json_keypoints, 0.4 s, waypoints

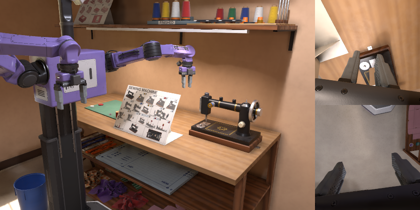R 368 -211 1154, 0 0 -100, 0 100 0, 94. L 352 635 1077, 1 0 -100, 50 87 1, 32. Base. Camera 1246 -769 1445, -60 74 -29, 78 63 1
{"right": {"points": [367.8, -210.7, 1273.5, 368.0, -267.8, 1153.6, 367.8, -153.8, 1153.5]}, "left": {"points": [350.5, 634.4, 1197.2, 364.7, 657.3, 1077.4, 338.9, 612.3, 1077.0]}, "base": [0.0, 0.0, 0.000]}

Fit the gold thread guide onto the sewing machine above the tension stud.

{"right": {"points": [367.5, -210.5, 1273.7, 367.8, -267.6, 1153.8, 367.6, -153.6, 1153.7]}, "left": {"points": [175.0, 654.2, 1162.7, 174.9, 680.4, 1042.8, 174.9, 628.6, 1042.6]}, "base": [0.1, 0.0, 0.000]}
